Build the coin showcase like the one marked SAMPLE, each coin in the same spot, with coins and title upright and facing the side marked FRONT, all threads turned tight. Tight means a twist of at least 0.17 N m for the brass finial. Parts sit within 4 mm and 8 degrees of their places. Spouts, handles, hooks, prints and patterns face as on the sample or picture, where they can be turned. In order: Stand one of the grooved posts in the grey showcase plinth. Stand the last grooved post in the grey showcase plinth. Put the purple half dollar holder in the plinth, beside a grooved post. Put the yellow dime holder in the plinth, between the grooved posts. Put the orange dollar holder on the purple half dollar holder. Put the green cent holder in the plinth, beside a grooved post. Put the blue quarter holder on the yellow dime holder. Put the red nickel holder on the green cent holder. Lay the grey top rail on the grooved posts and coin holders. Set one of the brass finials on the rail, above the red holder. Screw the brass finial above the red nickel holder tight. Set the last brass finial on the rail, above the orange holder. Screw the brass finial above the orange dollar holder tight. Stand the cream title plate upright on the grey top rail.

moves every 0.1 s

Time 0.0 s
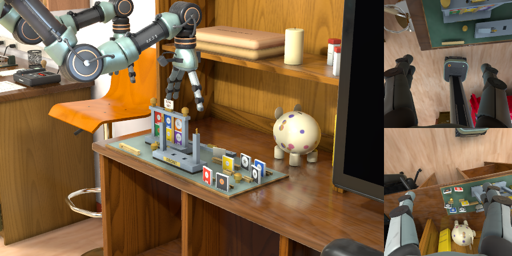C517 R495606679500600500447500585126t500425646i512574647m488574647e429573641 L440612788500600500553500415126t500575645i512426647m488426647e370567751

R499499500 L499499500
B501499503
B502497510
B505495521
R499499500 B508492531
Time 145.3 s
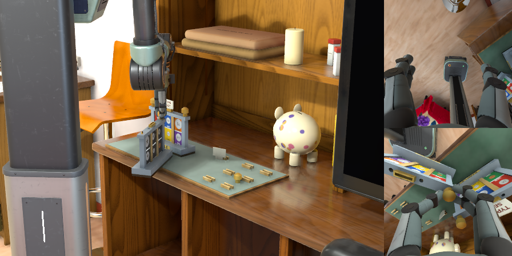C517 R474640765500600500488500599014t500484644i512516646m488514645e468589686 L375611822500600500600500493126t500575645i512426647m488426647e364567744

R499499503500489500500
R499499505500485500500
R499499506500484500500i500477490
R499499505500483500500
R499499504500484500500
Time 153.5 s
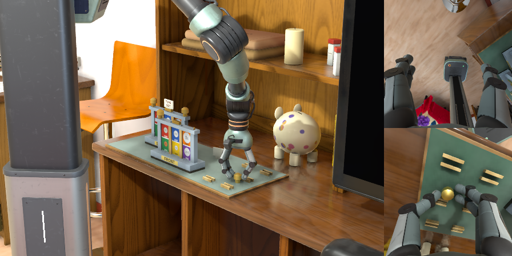C517 R534674708500600500411500547026t500478645i512521646m488521646e519560652 L375611822500600500600500493126t500575645i512426647m488426647e364567744

Rt500504500i500496500m500496500
Rt500504500i500495500m500495500
Rt500504500i500495500m500495500
Rt500499500i500495500m500500501
Rt500505499i500497499m500496499
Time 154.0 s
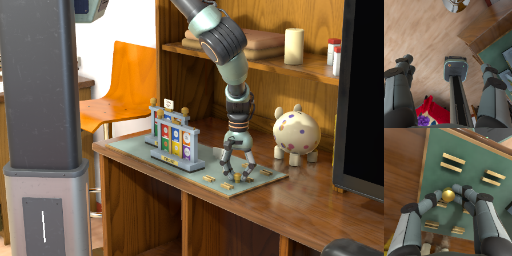C517 R534674708500600500411500546019t500480646i512516647m488517647e519561652 L375611822500600500600500493126t500575645i512426647m488426647e364567744

Rt500517493i500489495m500487495
Rt500528486i500482491m500479490
Rt500521490i500485493m500484493
Rt500522490i500483493m500483493
R499498499t500522490m500482493
R499494499t500523489i500482493m500481492
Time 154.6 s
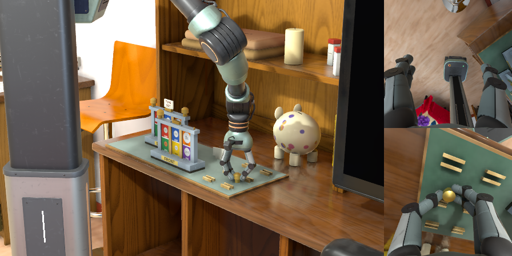C517 R534674708500600500411500546015t500484645i512515646m488515646e519561652 L375611822500600500600500493126t500575645i512426647m488426647e364567744

R499489499
R500481499t500524488i500481492
R498474500m500480492
R492469506500495500500t500526487i500480491m500479491
R484468512499489500500t500528484i500477489m500476489
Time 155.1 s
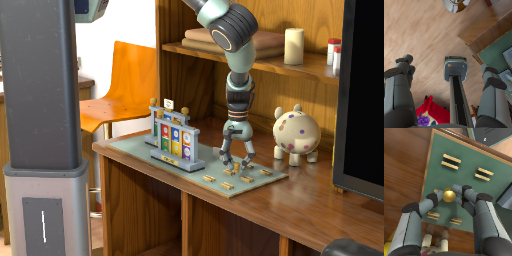C517 R533664709501600500410501544014t500484644i512515646m488515646e526551651 L375611822500600500600500493126t500575645i512426647m488426647e364567744

R477466518499484500500
R472465522499481500500
R468464525499480500500t500528485
R465465527499480500500
R465465528499480500500
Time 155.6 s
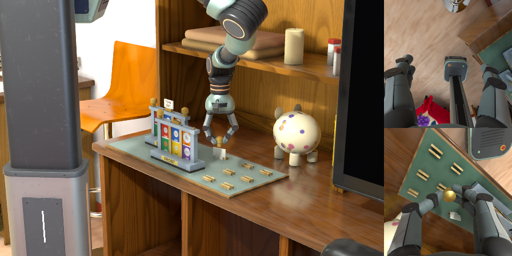C517 R519647721501600498401502513014t500484644i512515646m488516646e531546655 L375611822500600500600500493126t500575645i512426647m488426647e364567744

R464466528500480501500
R467468525501479501500
R470472522501480501500
R475477518501483501500
R480482514501482500500
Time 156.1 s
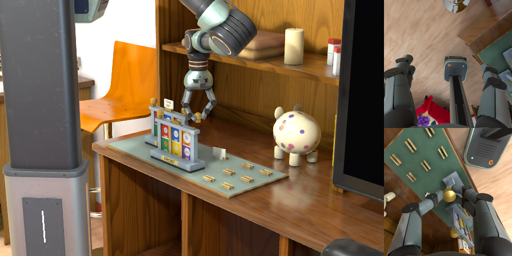C517 R503632734500600499402500479014t500484644i512515646m488516646e525558659 L375611822500600500600500493126t500575645i512426647m488426647e364567744

R488490507501468500500
R495496502500452500500
R499499499500444500500
R500499499500443500500
R500499499500442500500
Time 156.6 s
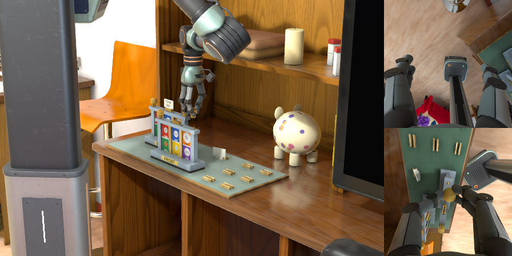C517 R501629736500600500446500416014t500484644i512515646m488516646e522562659 L375611822500600500600500493126t500575645i512426647m488426647e364567744

R499499499500444500500
R499503499500464500500
R499507499500486500500
R499506499
hold
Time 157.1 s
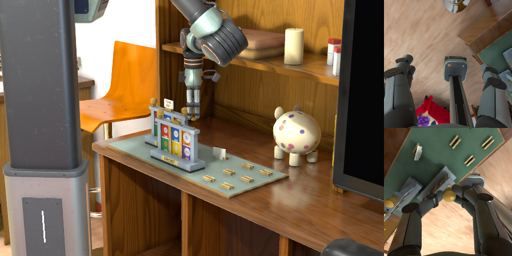C517 R501632736500600500497500400014t500484644i512515646m488516646e520564659 L375611822500600500600500493126t500575645i512426647m488426647e364567744

hold
hold
hold
R500507499
R501514499
R501514499
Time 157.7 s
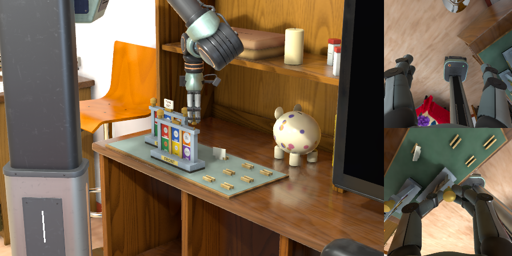C517 R501636736500600500497500400014t500484644i512515646m488516646e517566658 L375611822500600500600500493126t500575645i512426647m488426647e364567744

R500509499
R499504499
R499502499
hold
R499500499
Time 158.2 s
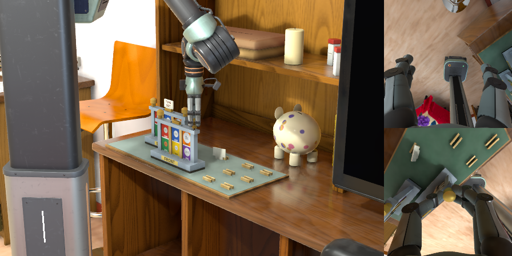C517 R501638736500600500497500400014t500484644i512515646m488516646e515568658 L375611822500600500600500493126t500575645i512426647m488426647e364567744

R498499499500499500500
R498499498
R499499498
R500500498
R500501499
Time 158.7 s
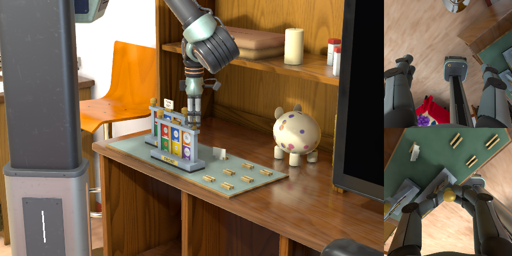C517 R501639736500600500497500400014t500484644i512514646m488515646e514568658 L375611822500600500600500493126t500575645i512426647m488426647e364567744

R499501499
hold
hold
R499501499501522500500t500525487i500478490m500479491
R499501498501544500500t500520491i500483492m500483493
